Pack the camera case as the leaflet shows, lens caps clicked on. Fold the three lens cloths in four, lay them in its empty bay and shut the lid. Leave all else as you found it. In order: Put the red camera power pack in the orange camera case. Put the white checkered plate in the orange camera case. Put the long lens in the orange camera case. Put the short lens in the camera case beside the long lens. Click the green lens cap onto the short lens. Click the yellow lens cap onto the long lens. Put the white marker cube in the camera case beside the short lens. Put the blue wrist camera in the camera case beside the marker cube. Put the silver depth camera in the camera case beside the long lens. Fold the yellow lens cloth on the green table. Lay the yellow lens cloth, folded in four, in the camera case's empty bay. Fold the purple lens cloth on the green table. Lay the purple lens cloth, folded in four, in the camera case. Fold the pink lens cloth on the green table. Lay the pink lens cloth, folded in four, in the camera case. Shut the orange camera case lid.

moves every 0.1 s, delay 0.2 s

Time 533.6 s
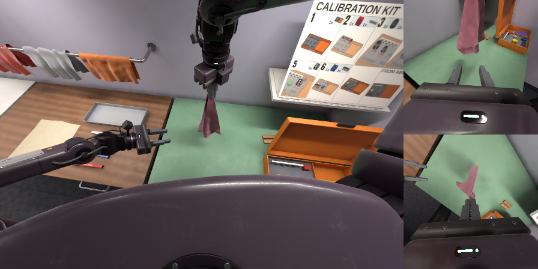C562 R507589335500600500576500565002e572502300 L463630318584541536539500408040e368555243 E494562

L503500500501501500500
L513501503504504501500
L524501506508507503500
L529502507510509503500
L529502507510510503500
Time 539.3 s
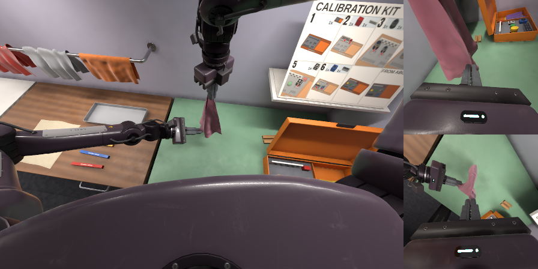C562 R507590335500600500576500565002e572502300 L498637328589540522509531405002e384566276 E494562

R503498486504496504500 L484489504500504513500
R502498486503496504500 L483489505500505512500
R501499486503496505500 L482489505499505512500
R500504487503496504500 L482489506499505512500
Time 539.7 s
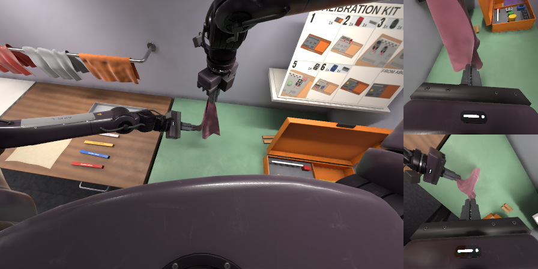C562 R508589330494600505572501569002e580503298 L490633330582555517499531405002e382557276 E494562

R499508488503495504500 L483489505500505513500
R498509488504495504500 L485489505500505513500
R498509487504496505500e510505497 L487489504500505512500e509478510
R498509487504496505500 L487488504500505512500
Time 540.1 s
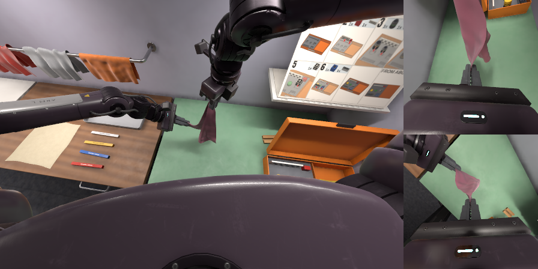C562 R508591325487599509567502574002e586505296 L482629333571569511486529405002e382548277 E494562

R498509488503496504500 L486488504499504513500
R498511490503497503500 L486489503499504513500
R497512493502498503500 L486489504500505513500
R496513494502498503500 L485489504500505512500
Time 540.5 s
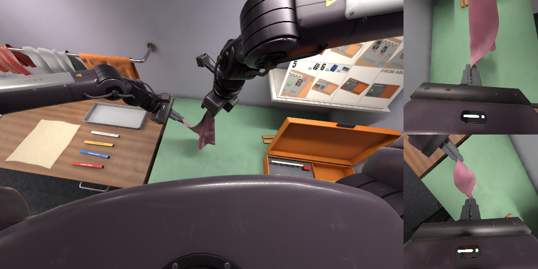C562 R506595320480597514562502578002e591507295 L476624335558581506474525407002e385538281 E494562

R497514494502497502500 L486488504500505512500
R497513494502498502500 L487491503500505513500
R497513494502498502500 L489494503499505513500
R497513494502498502500 L489496503499505513500
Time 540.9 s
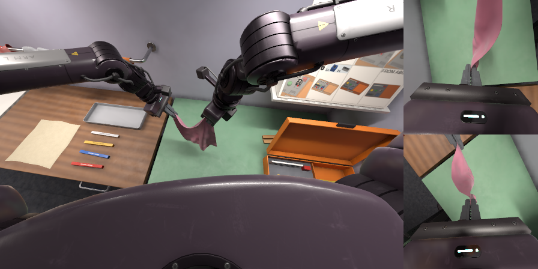C562 R505601317476596516560501580002e592511297 L469619337543590502464519409002e390530283 E494562

R496513494502498502500 L489496502500505513500
R496513494502498502500e498505504 L489496502500505513500e522483511
R497513493502497503500 L488495502500505513500
R497512494502497503500 L488495503500504513500
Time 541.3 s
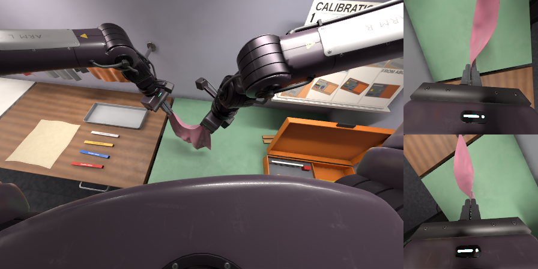C562 R503607315473594518557501582002e591514299 L464617339524597499454511412002e398524288 E494562

R497512494502498502500 L490495502500504512500
R498507496 L494497501500503508500
R499502498
hold
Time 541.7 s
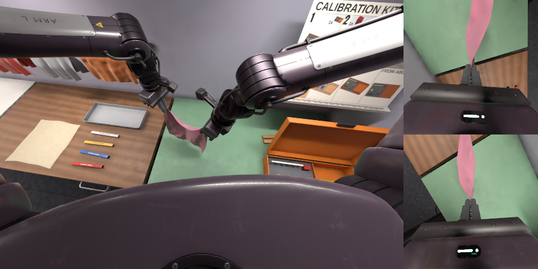C562 R502613313469593520554500584002e590517301 L459615340505600498447501415002e407517291 E494562

L499499499
hold
hold
R500499499
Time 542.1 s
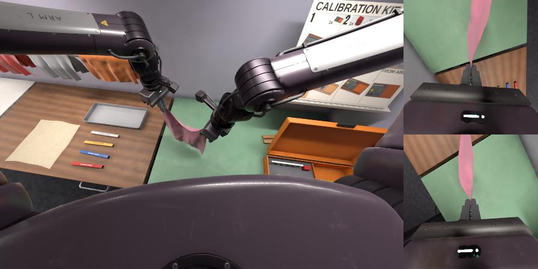C562 R501614313469593520554500584002e590517301 L459615340503600498446500416002e408517291 E494562

hold
hold
hold
R499500499 L500500498
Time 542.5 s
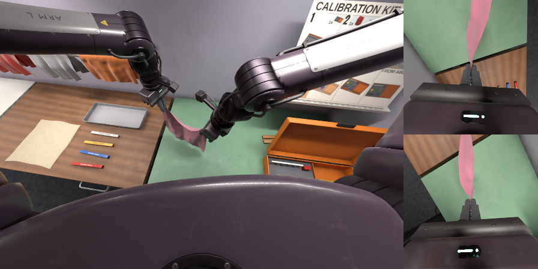C562 R501614313469593520554500584002e590517301 L459615340503600498446500416002e408517291 E494562

R498500499 L499500498
hold
hold
hold
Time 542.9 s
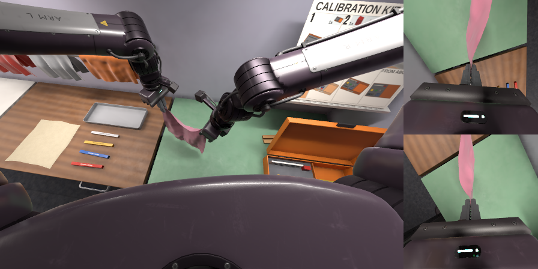C562 R501614313469593520554500584002e590517302 L458615340503600498446500416002e408517291 E494562

hold
hold
hold
hold
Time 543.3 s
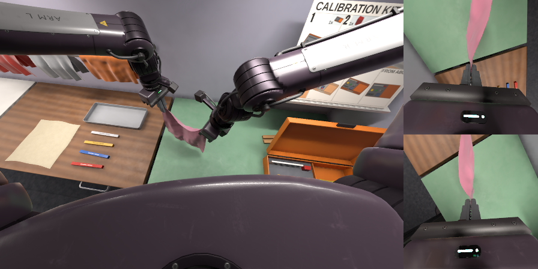C562 R501614313469593520554500584002e590517302 L458615340503600498446500416002e408517291 E494562

hold
hold
hold
hold
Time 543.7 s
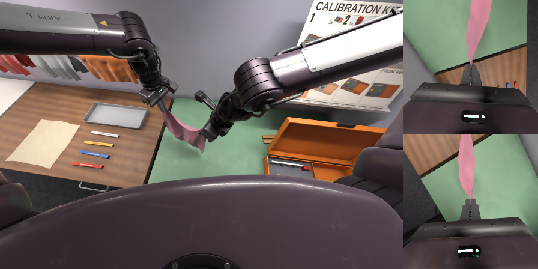C562 R501614313469593520554500584002e590517302 L458615340503600498446500416002e408517291 E494562

R501506498501500501500 L499506499
R502512497502500502500 L499513500
R503514497502500502500 L498515500
R504513499501500502500 L499514501500500499500
R506511504 L503511506
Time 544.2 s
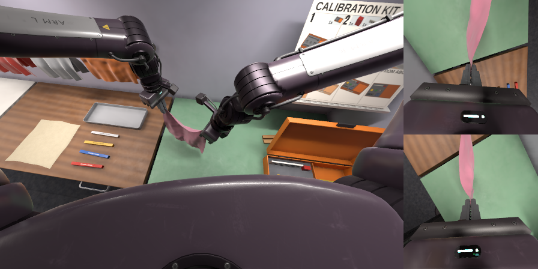C562 R501616312467592521554500584002e590519303 L458618341503600498446500416002e408518292 E494562

R508509510e509505497 L507508511
R509508513e508506497 L509508512
R509508513e511513498 L510508513
R509510513e514519498 L509510512500500501500
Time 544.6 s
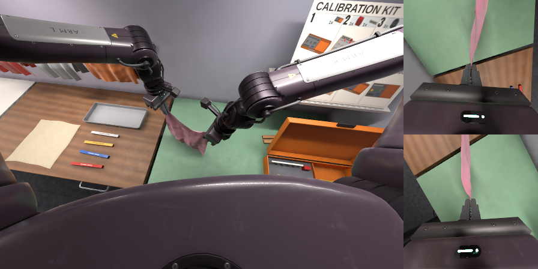C562 R504622315466591522554500584002e594523302 L459623344504600498446500416002e410522295 E494562

R508512512500500501500 L508512511
R508513511 L507513510499500500500
R507513510499500501500e508514498 L507513511499500500500
R507513510e509519498 L507514511499500501500
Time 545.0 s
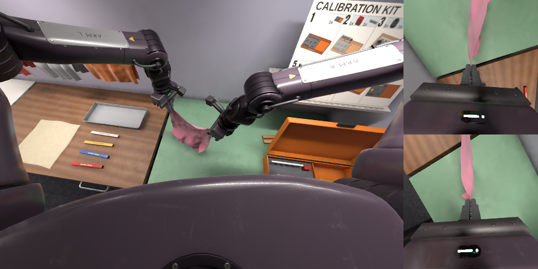C562 R507626321465591522554501584002e598529301 L463628349503600497446499416002e417525299 E494562

R506512511e507516499 L507512510
R504507506 L504506505
R501502501 L500502500
R499499498500500500500
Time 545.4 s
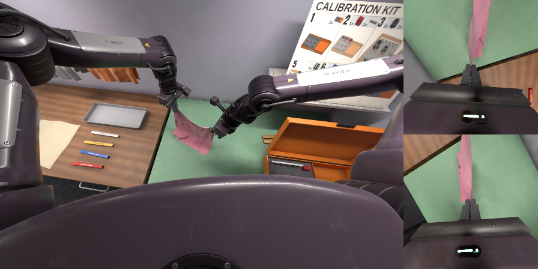C562 R511633326464591521554502584002e602536300 L466634354502600495446497416002e424530303 E494562

L499499498
hold
hold
hold
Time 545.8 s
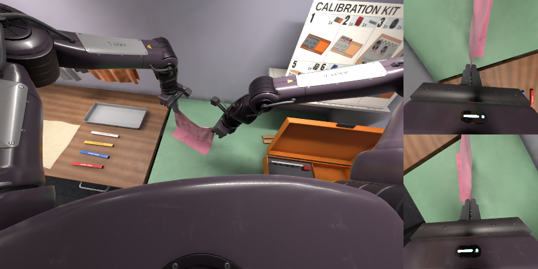C562 R511633326464591520554503584002e602537300 L467635355502600496446498416002e425531303 E494562

L499499499
hold
L498498499
hold
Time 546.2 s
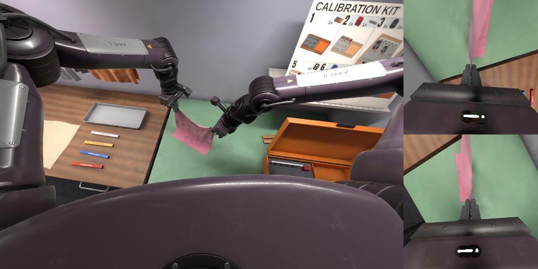C562 R511633326464591520554503584002e602537299 L467635355502600496446497416002e425531303 E494562

hold
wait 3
R501505504 L501505503
R503510509500499499500 L503510508e509516505
R505512511501499499500 L504512511501501500500
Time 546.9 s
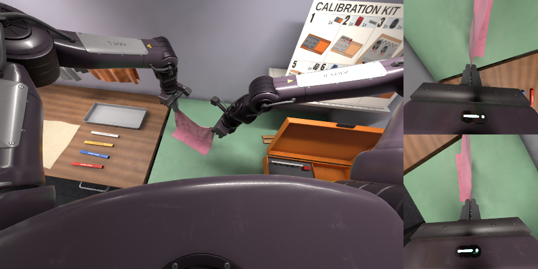C562 R511633326464591520554503584002e602537299 L467635355502600496446497416002e425531303 E494562

R505512511 L504512510501501499500
R504511510501500499500 L504512509501500499500
R504511509501500499500 L504511509502500499500
R504512509502500499500e501514501 L504512509502500499500
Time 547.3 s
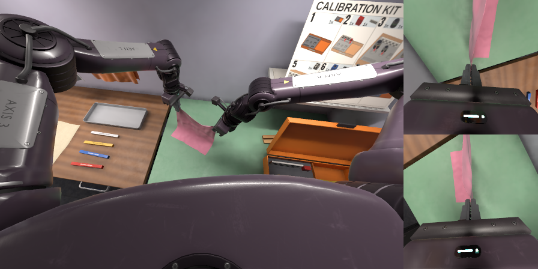C562 R513638331465591521554502584002e602539300 L468639360503600496445498416002e429536305 E494562

R504513509503500499500 L504513509503500499500
R504513509503500498500 L504514509503500498500
R503513508504500498500 L503514508503500498500e503519502
R498514499506500496500e490507508 L498514499506500496500e484516497
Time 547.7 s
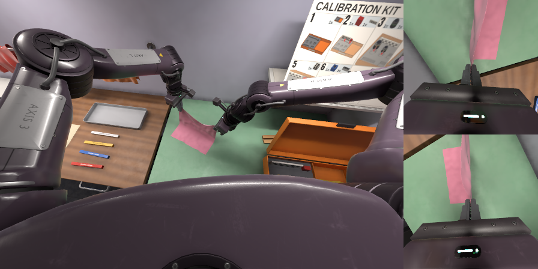C562 R515644336466591523554499584002e602544301 L470645364504600499446501416002e433541306 E494562

R494513491508500494500 L493513490508500495500
R490511487509500494500 L490511488510500494500
R491514485509500494500 L491514485509500494500
R493513487510500494500e484517510 L493512487509500493500
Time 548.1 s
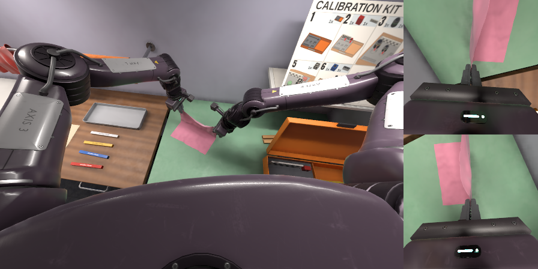C562 R514650336471591531553488584002e597546304 L470651365509599507446511417002e425546305 E494562

R493513487510500494500e485524508 L493513488509500493500
R493514488509500495500e484522508 L493514489509500494500
R494515489508500495500e479517509 L494514489509500495500
R494515489508500495500 L494514489509500495500
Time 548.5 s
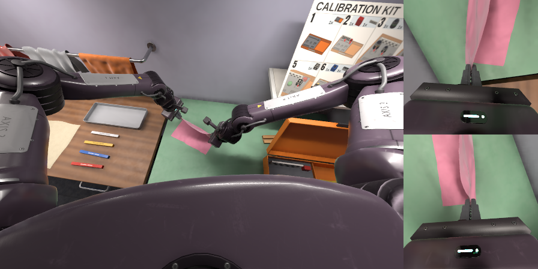C562 R512656331480588543552472581002e591554308 L467658360518596521448527419002e410549300 E494562

R494515489509500494500 L493515488508501494500e478517485
R494514489509500494500 L493514489508501494500e478520483
R493514489508500495500 L494514490508500495500e482520484
R495513491506500496500 L495512492507499496500e488515488
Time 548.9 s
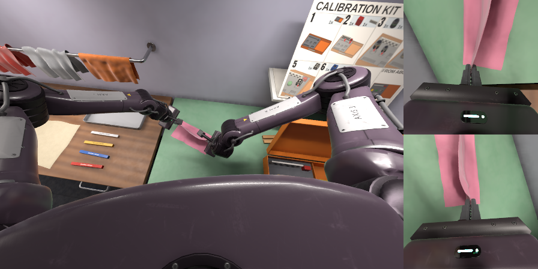C562 R509663327486583554549458577002e582562312 L464664356526591532450541424002e400554294 E494562

R497511493505500497500 L497511493505500496500
R497511493505500497500 L498511494505500497500
R498510494504500498500 L497510494504500498500e494514491
R498505496503500499500 L498505496503500498500e496510494
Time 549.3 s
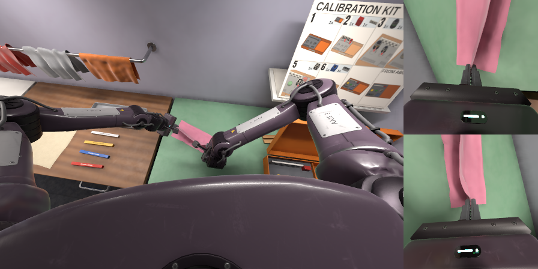C562 R507669323491578562546448572002e574571313 L462670353532585541454552428002e394561289 E494562

R499501498 L499501498
R500500499500500500500
hold
hold
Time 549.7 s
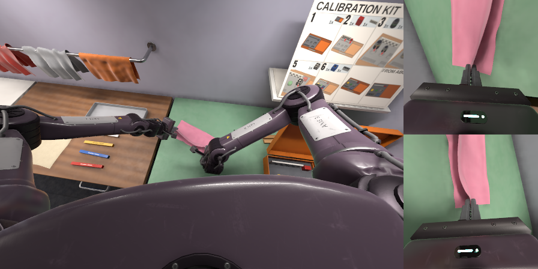C562 R506672322493575565544444570002e571575312 L461673351534583545455556431002e392564286 E494562

hold
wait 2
R501499500 L502499499
hold
hold
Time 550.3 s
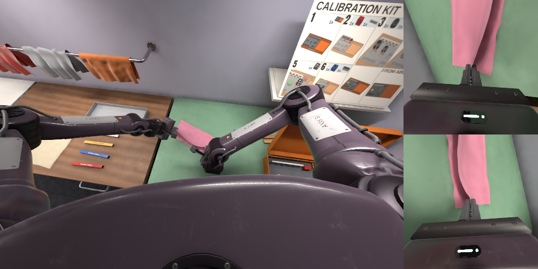C562 R506672322493576565544444570002e571575312 L461673351534583545455556431002e392564286 E494562

R501499499
hold
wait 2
R503494504498500501500 L503494502498500502500
R506489508496500503500 L505489506496500503500
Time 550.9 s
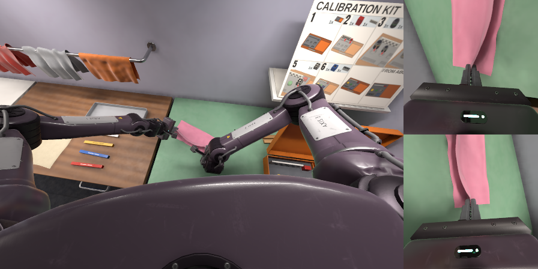C562 R506672322493576565544444570002e571574312 L462673351534583545455556431002e392564286 E494562

R508487510495500504500 L507486508495500504500
R508487510495501503500 L507487508494500504500
R508487509494501503500e515479500 L506487507494500504500
R508488509494500504500e517478498 L506486507495500504500
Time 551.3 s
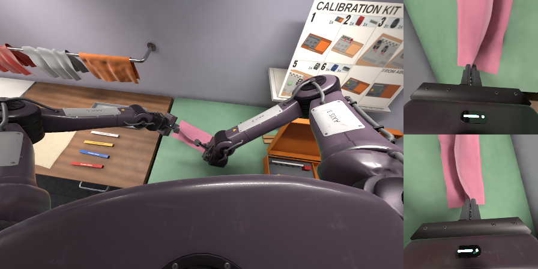C562 R508667325490579561547450573002e575568313 L464669354530587540453550427002e395561289 E494562

R508488511494500504500e522483494 L505487508494499504500
R508488511493500504500e528490490 L506488510493499504500
R508487512493500505500e526489489 L508488510493500505500
R509488512493500505500 L508488509493501505500
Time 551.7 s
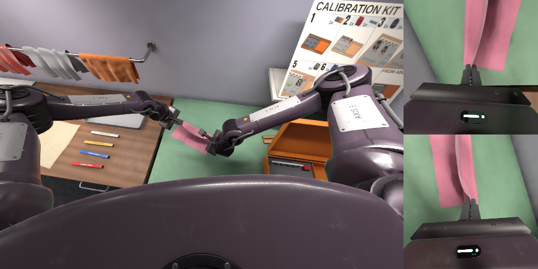C562 R512662330486584553550460577002e584560312 L466664358525592532451540423002e400558294 E494562

R508487512493500505500 L507488510492500505500
R508487511493500505500 L506487510492500505500
R508488511492500505500 L507488510492500505500
R508488511492500505500 L507488510492500505500
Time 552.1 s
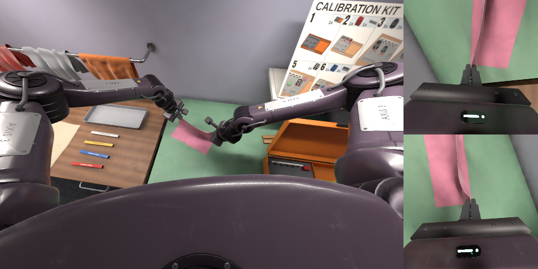C562 R515657336479588544552472581002e593555307 L469659362518596521448527419002e410554300 E494562

R508488511492500505500 L507488510492500506500
R506490509493500505500 L506490508493500505500
R499499499500500500500 L500498498500500500500
R492508489507500495500 L492508488508500496500
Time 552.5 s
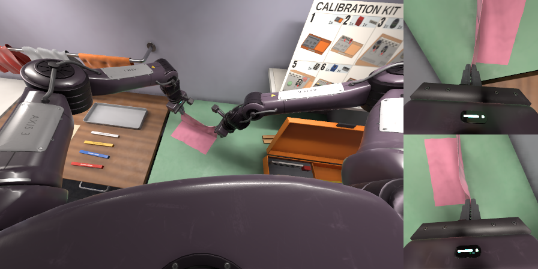C562 R519652341472591532554488583002e601550301 L472653367510599508446512416002e427552306 E494562

R487512482510500493500 L487512483511500493500
R487512482511500493500 L488512483511500492500
R491513485510500493500e478512514 L492513486510500493500
R494514489509500494500e477512513 L495514489509500494500
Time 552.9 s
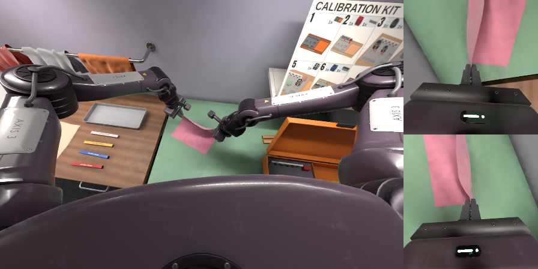C562 R515656336478588541553475581002e597553304 L469657363517597519447525419002e415553302 E494562

R495515490509500495500e478515510 L495514490508500495500
R495515489508500495500e478517508 L494514490508500495500
R494514489508500495500 L493514489509500494500
R493514489508500495500 L493513489508500494500
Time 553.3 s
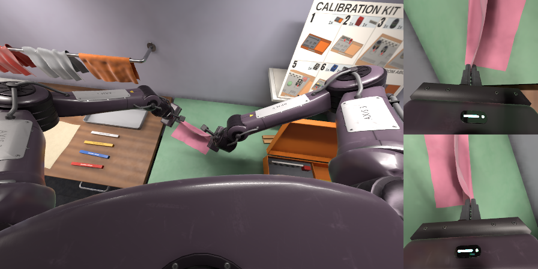C562 R512662332486584553550460577002e588559309 L466664358524592531450540423002e403557295 E494562

R493513490507500496500 L494512490507500496500
R495512491506500496500 L495512491506500497500
R497511492505500497500 L496511492505500497500
R496510492504500498500 L496510492504500497500
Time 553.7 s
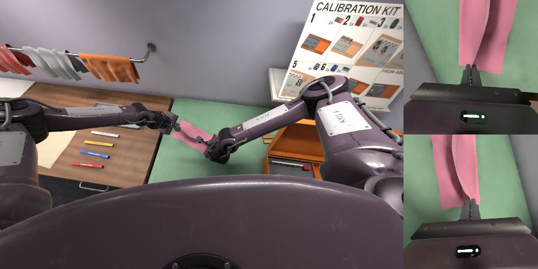C562 R510669328492577563546447571002e578569312 L464670354531585542454552428002e395563288 E494562

R498506495 L498506495
R499502498501500499500
hold
L501499499
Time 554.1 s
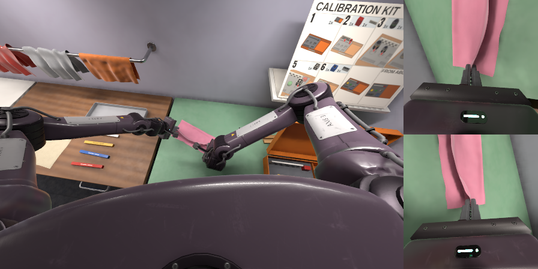C562 R509672326494575566545443569002e574572312 L462673352534583545455556430002e393566286 E494562

R501499499
hold
hold
R499500496 L499500497501500500500
R497501493 L498501496
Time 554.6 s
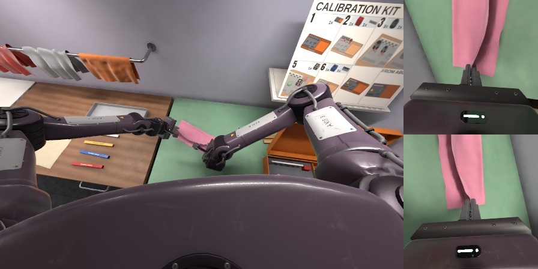C562 R508672326494575566545443569002e574573312 L462673352534583545455556430002e393566286 E494562

R496501492 L497501495
R496500492500499501500 L497501495
hold
R499500498500500500500
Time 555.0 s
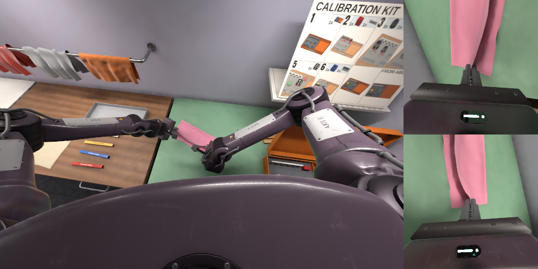C562 R507673323494575566545443569002e573575311 L461674351534582546455557431002e392566285 E494562

L501499499
hold
hold
R501499499500500500513 L500499499500500500513
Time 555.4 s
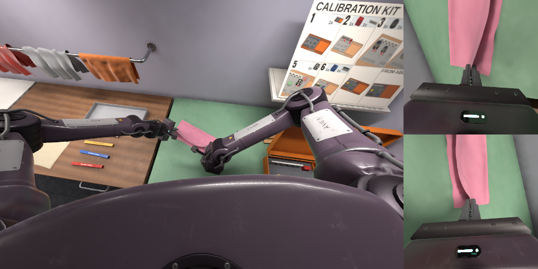C562 R506673322493575565545444570002e573575311 L461674350534582545455556431002e391566285 E494562

Le502497503
hold
hold
hold
R500499499 L501499499
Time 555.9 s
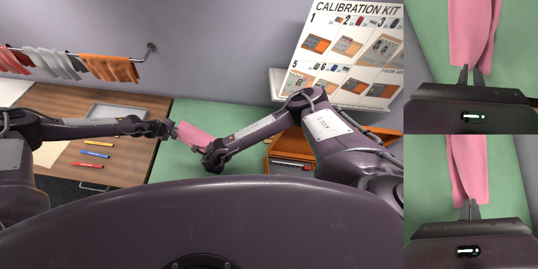C562 R507673322493576565545444570015e573575311 L461674350534583545455556431015e392565285 E494562

hold
hold
R497498494500500500503 L498497495500500499503
R494496489 L495495490
R492495487 L493494488
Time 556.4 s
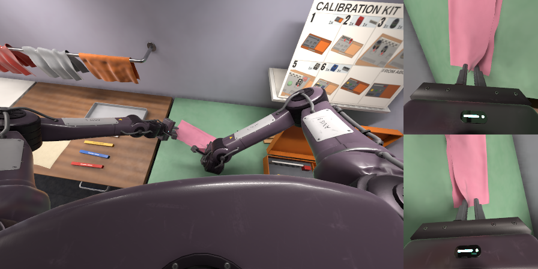C562 R506673322494575565545444570015e573575311 L461674350534582545455556431015e392565285 E494562

R493493487500500501513 L494493489500500501513
R495486491496500503500e511504494 L495487492496500503500
R498479495492501505500e522500493 L498479495492500505500
R500476497491500506500e528499489 L499475497490500506500
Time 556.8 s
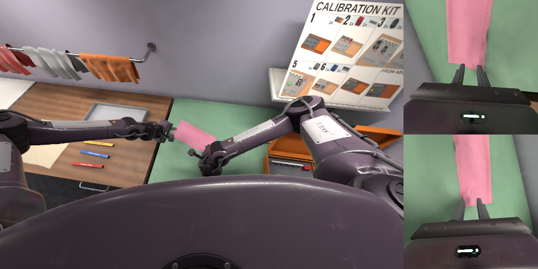C562 R503670317493576564545445570028e575580309 L458671346534583544455556430028e388563282 E494562

R500477497491500506500e525500489 L500476497491500506500
R500485498495500504500e514500493 L500485497494500504500
Re504499498
R499499500500500500500 L499499499
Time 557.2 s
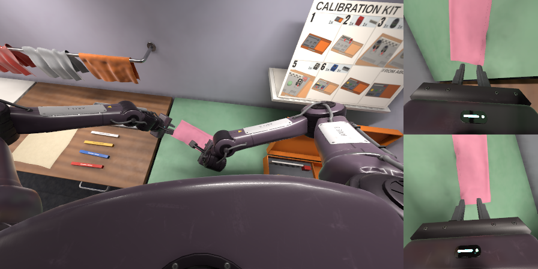C562 R502660316486583554550459576028e585581304 L457661344527590534451543424028e388556284 E494562

hold
hold
R501499509495492499512 L504497495495492500512
R501497519490483498500 L506495491490483499500
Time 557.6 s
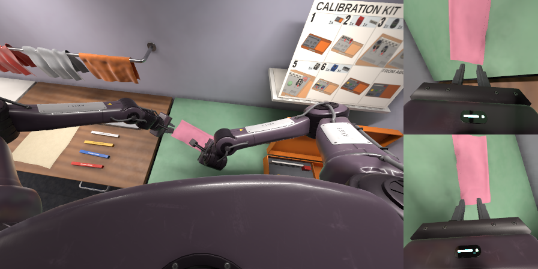C562 R502660316486583553550459577028e586581303 L457661344526591532451541423028e389554285 E494562

R502495525488480498500 L508495490488480499500
R502495524488480497500 L508495490488480499500
R501495523488480497500 L507494489488480499500
R501495523488480498500 L506494489488481498500e509499508
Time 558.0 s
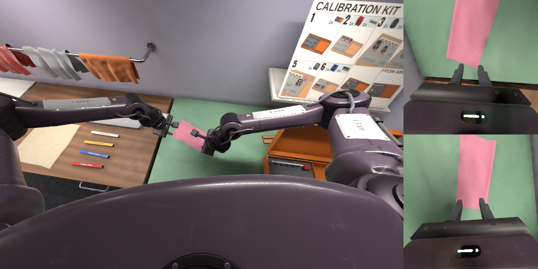C562 R503659324478590537528470591040e590571305 L460659341521595525472530409039e391555287 E494562

R502495522488481498500 L506495489489481498500e511499509
R502494522488481497500 L507495489488480499500
R502495522488480497500 L508494489488480499500
R501495522489480498500 L509494490489480498500
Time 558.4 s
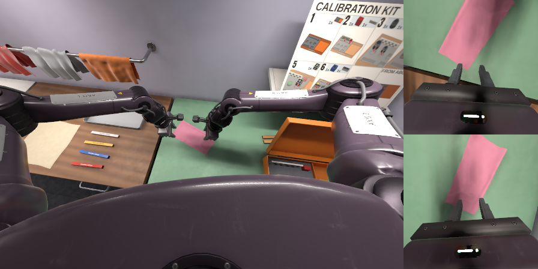C562 R503657335474596512499487599040e589564308 L462657336517598513501513401040e394555290 E494562

R496497516494479498500 L512497492494479497500
R490500510499477498500e467492513 L516500495500477497500
R487501507501476498500e466491511 L517501495502476497500
R487501507501476499500 L517501496503476497500
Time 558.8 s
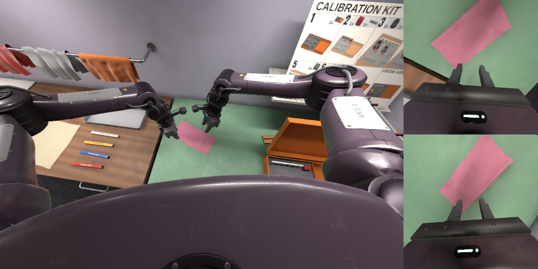C562 R502656343477597492467500594040e579560313 L467656333518598507533501406040e397557291 E494562

R488502508501476499500 L518502497503475496500
R488502509501476499500 L518501498503475496500
R488501509501475498500 L517501498502476497500e510509505
R489501507502477499500 L516501497502478497500e511507506
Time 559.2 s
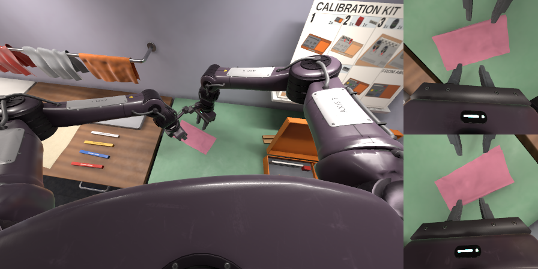C562 R497657347483598486435500576040e565557317 L475657332518597518566501425040e398562291 E494562

R493500504501486500500 L510501497502486498500e507506503
L504500498
hold
hold
